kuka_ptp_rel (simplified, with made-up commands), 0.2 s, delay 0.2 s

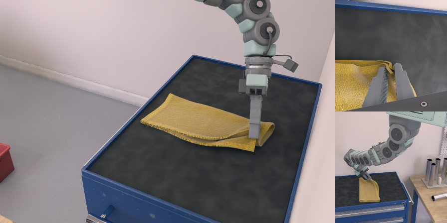R joints -10 19 9 4 -26 -27 26, 669 -234 999, -13 -56 -82, -41 -72 56, 15. Torso joints 557. Camera 336 -884 1555, 14 80 -58, 99 -15 2

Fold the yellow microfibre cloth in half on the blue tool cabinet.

PTP_REL {A1 -0.01, A2 0.00, A3 0.05, A4 0.03, A5 0.05, A6 -0.04, A7 -0.18}
GRIP(7.9)
